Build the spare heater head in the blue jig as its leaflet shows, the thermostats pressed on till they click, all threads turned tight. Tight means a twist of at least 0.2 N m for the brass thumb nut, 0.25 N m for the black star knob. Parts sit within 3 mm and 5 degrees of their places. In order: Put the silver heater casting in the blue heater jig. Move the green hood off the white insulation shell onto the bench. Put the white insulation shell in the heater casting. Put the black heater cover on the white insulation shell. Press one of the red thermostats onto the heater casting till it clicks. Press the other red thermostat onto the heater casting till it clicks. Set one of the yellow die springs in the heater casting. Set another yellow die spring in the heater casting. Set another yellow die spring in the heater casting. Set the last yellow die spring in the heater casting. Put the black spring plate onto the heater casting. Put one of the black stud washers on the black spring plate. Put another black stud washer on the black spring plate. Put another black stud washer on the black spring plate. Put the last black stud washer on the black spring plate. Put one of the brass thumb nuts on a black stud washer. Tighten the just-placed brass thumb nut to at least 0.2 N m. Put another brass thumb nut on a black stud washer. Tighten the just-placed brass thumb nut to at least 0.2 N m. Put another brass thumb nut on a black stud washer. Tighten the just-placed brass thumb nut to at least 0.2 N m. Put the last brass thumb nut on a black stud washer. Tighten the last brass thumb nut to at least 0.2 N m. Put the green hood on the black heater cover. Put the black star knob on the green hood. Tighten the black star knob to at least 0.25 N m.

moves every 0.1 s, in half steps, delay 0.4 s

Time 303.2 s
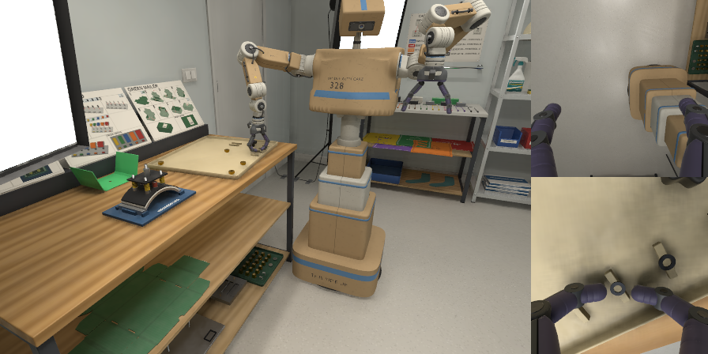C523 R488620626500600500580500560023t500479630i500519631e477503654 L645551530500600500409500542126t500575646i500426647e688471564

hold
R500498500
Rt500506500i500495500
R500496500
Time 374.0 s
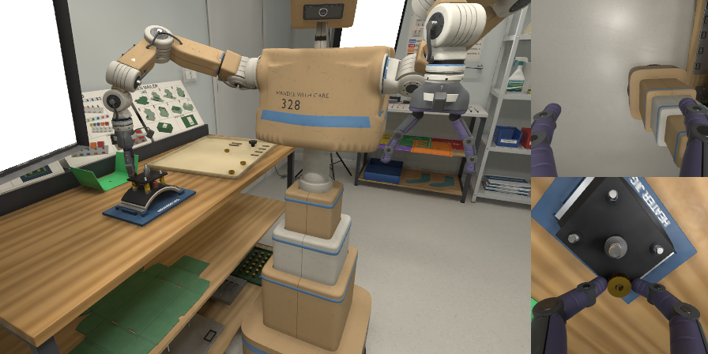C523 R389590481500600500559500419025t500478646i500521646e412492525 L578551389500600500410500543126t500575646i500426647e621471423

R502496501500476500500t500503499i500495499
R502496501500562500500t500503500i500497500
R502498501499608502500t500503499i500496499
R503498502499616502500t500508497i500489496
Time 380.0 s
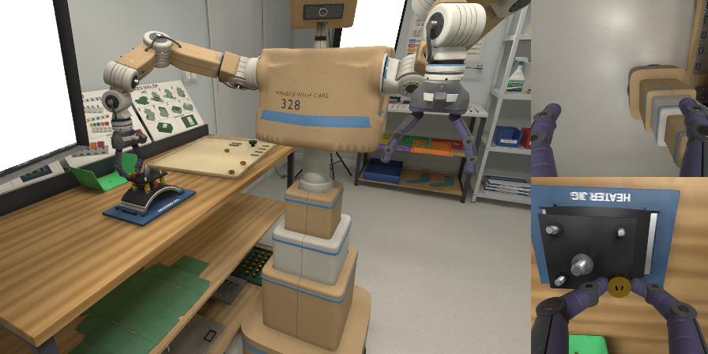C523 R389591481501600500472501404022t500481646i500519646e410496526 L578551389500600500410500543126t500575646i500426647e621471423

R503496502500384500500t500499500
R502496501499384502500
R502496501499386502500i500501500
R503496502500400500500t500504500i500496500
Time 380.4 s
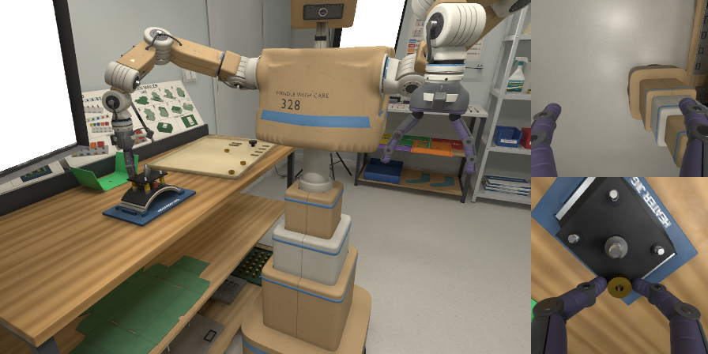C523 R389591481500600501561500420027t500478646i500522646e412493524 L578551389500600500410500543126t500575646i500426647e621471423

R503496502500474500500t500504499i500495499
R503496500500560500500t500504500i500496500
R502498501500608500500t500504499i500495498
R502498501500618500500t500509497i500488496
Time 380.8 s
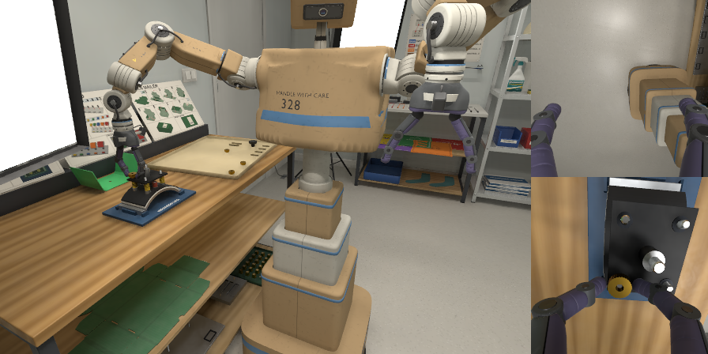C523 R389591481500600501597500477027t500478646i500522646e413489522 L578551389500600500410500543126t500575646i500426647e621471423

R503498502500616500500t500513495i500482493
R503496502500616500500
R503496502500616500500t500513495i500482493
R503496502500618500500
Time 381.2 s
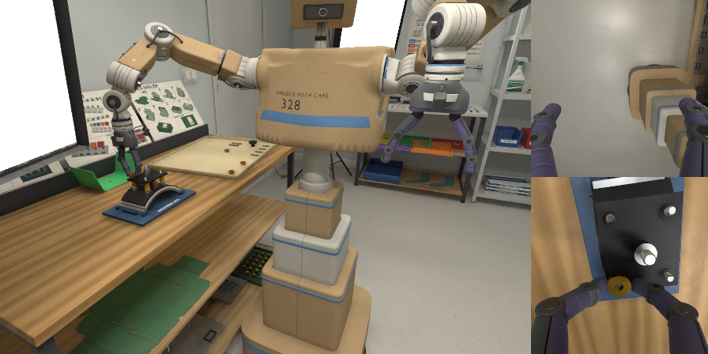C523 R389591481500600501560500420020t500481646i500518646e412492524 L578551389500600500410500543126t500575646i500426647e621471423

R503496502500618500500
R503496502500608500500
R503496502500570500500
R503496502500526500500
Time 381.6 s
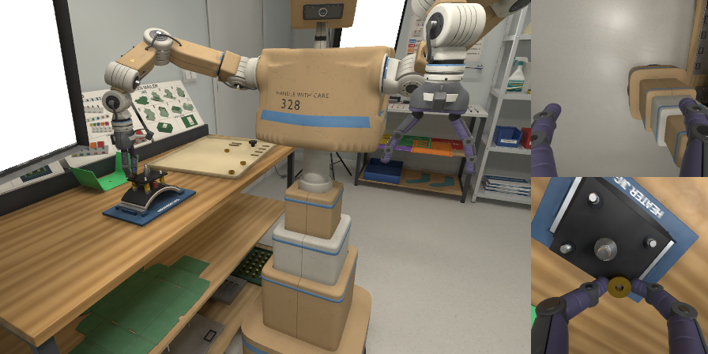C523 R389591481501600500481500402019t500481645i500518646e411495526 L578551389500600500410500543126t500575646i500426647e621471423

hold
hold
R504496501499454502500t500509497i500486495
R504496501499408502500t500503499i500495499
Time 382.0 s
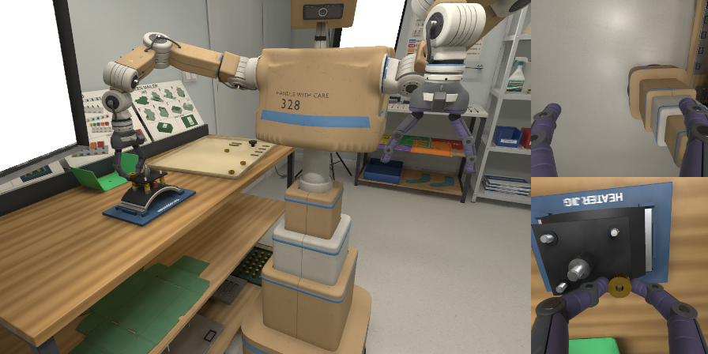C523 R389591481501600500443501418019t500482645i500518646e410497527 L578550389500600500410500543126t500575646i500426647e621471423

R504494501500386500500t500499500i500501500
R502494501500384500500t500497500i500502500e505490486
R502496501500382500500
R502496501499384502500
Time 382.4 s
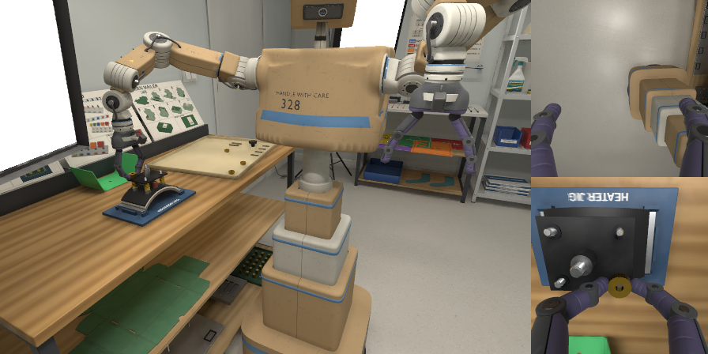C523 R389591481500600500481500402021t500481646i500519646e410496527 L578550390500600500410500543126t500575646i500426647e621471423

R503496502499386502500
R503496502500386500500
R502496501500384500500
R502496501499400502500t500504500i500497500
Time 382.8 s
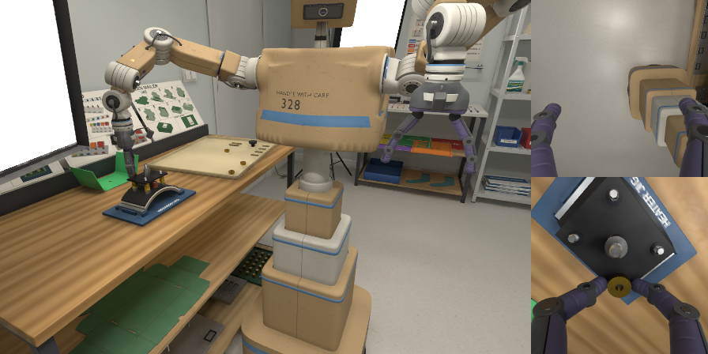C523 R389591481500600500552500415025t500478646i500520646e411493525 L578551389500600500410500543126t500575646i500426647e621471423

R503496502499476502500t500503499i500496499
R503496502500560500500t500507498i500489497
R502498501500606500500t500511496i500483493
R502498501500618500500t500512496i500483494
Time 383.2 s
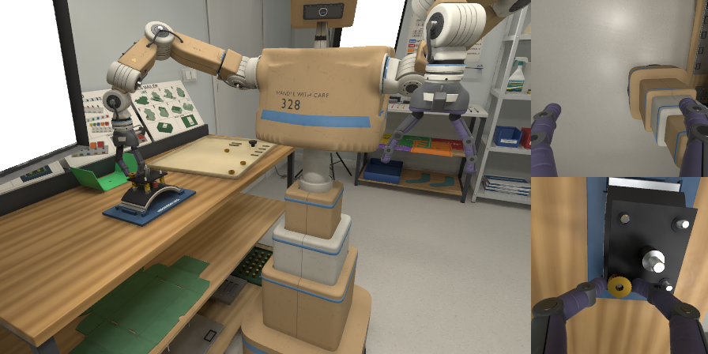C523 R389591481500600500598500480023t500480646i500520646e413489523 L578551389500600500410500543126t500575646i500426647e621471423

R502496501500618500500t500512496i500482493
R503496502500618500500
R503496502500618500500
R503496502500616500500
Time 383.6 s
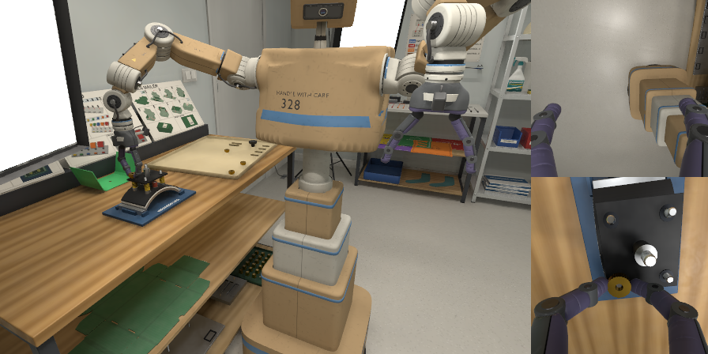C523 R389591481500600500569500427020t500481645i500518646e412492525 L578551389500600500410500543126t500575646i500426647e621471423

R502496501500616500500
R503496502500602500500t500509497i500487495
R503496502500524500500t500503499i500495499
R503498502500438500500t500499500i500501500
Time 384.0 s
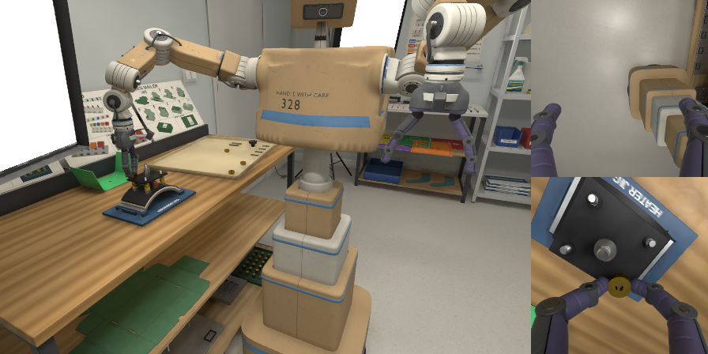C523 R389591481500600500492500400020t500481645i500518646e410495526 L578551389500600500410500543126t500575646i500426647e621471423

R502496501500392500500t500498500i500502500e504492491
R502496501500382500500t500498500
R503496500500386500500
R503496502500384500500
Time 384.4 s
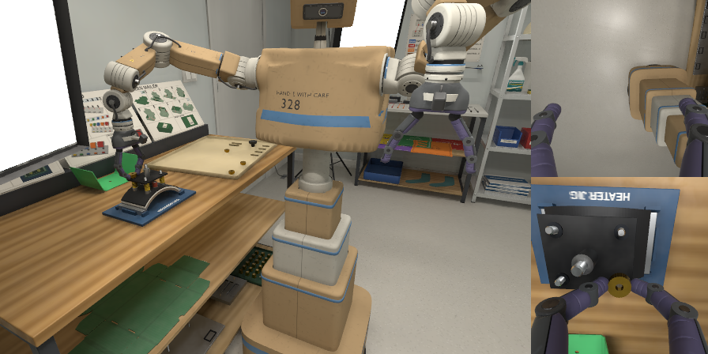C523 R389591481500600500482500402023t500480645i500520646e410496526 L578551389500600500410500543126t500575646i500426647e621471423

R503496502500384500500
R503498502500384500500
R502496501499386502500
R502496501500398500500t500503501i500497501
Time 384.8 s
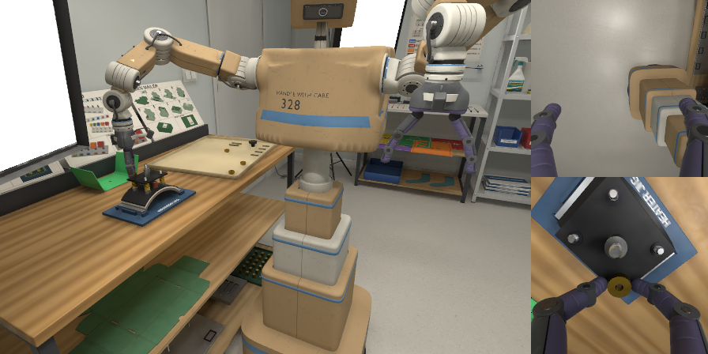C523 R389591481500600500551500414025t500479645i500520646e411493525 L578551389500600500410500543126t500575646i500426647e621471423

R502496501500476500500t500504499i500494499
R502496501500560500500t500509497i500487495
R503498502499606502500t500512495i500482492
R503498502500616500500i500483493
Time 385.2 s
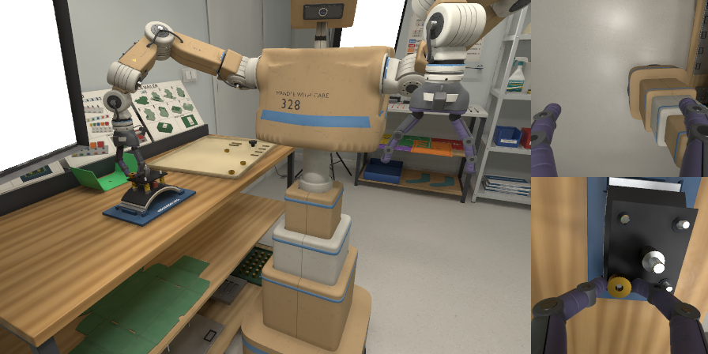C523 R389591481500600500597500477024t500479646i500520646e413490523 L578551389500600500410500543126t500575646i500426647e621471423

R503496502500614500500t500512496i500482494
R502496501500616500500i500483494
R503496502500616500500
R503496502500614500500
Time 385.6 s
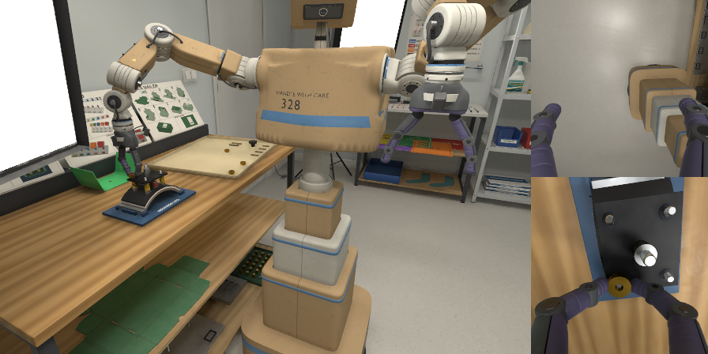C523 R389591481500600500560500420020t500481645i500518645e412492525 L578551389500600500410500543126t500575646i500426647e621471423

R503496502500616500500
R503496502500600500500t500509497i500487495
R503496502500524500500t500503499i500495499
R503496502500440500500t500499500i500501500
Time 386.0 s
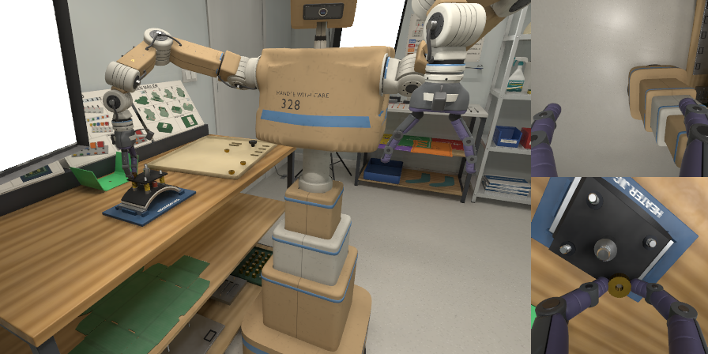C523 R389591481500600500481500402020t500481645i500518646e410495526 L578550389500600500410500543126t500575646i500426647e621471423

R503496500500392500500t500497500i500502500e504492491
R503496500500384500500
R502498501500382500500
R502498501499384502500
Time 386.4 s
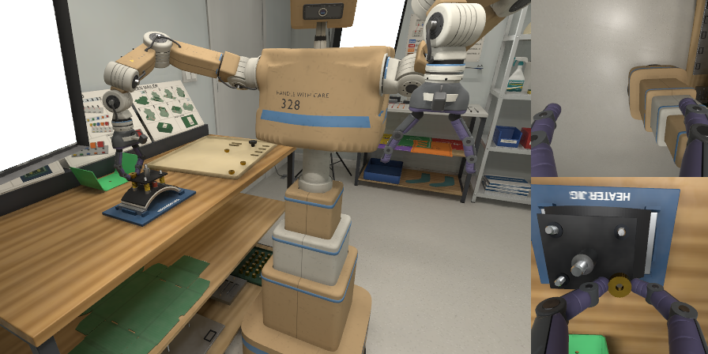C523 R389591481500600500480500402023t500480646i500520646e410496526 L578550389500600500410500543126t500575646i500426647e621471423

R503496502499384502500i500501500
R503496502500386500500
R502496501500384500500
R502496501500400500500t500504500i500497500
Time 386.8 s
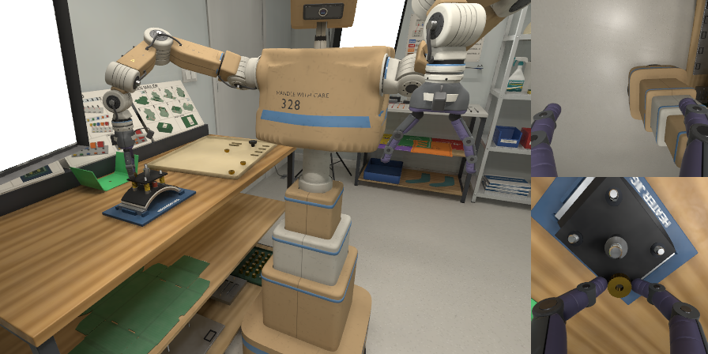C523 R389591481500600500560500420025t500478646i500520646e411493525 L578551389500600500410500543126t500575646i500426647e621471423

R503496502500474500500t500502500i500495499
R503496502500562500500t500503500i500497500
R502498501500606500500t500503499i500495499
R502498501500616500500t500509497i500489496
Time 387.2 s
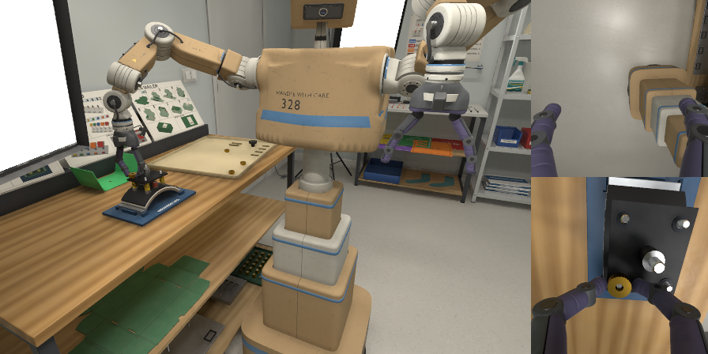C523 R389591481500600500597500477025t500479645i500521646e413490523 L578551389500600500410500543126t500575646i500426647e621471423

R503498502500616500500t500512495i500482493
R503496502500614500500
R502496501500616500500t500512495i500482493
R502496501500616500500t500512496
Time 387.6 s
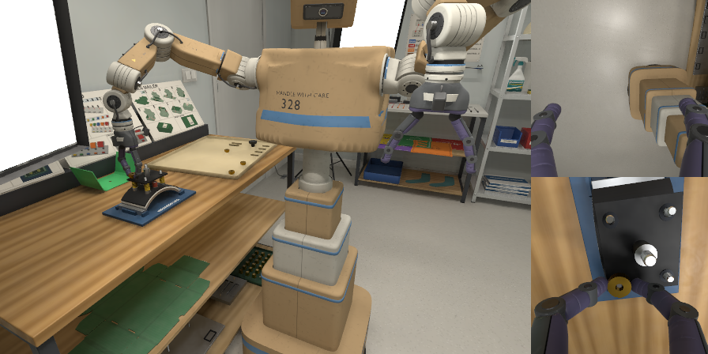C523 R389591481500600500560500420021t500481645i500518646e412492525 L578551389500600500410500543126t500575646i500426647e621471423

R502496501500614500500
R503496502500610500500
R503496502500570500500
R503496502500530500500
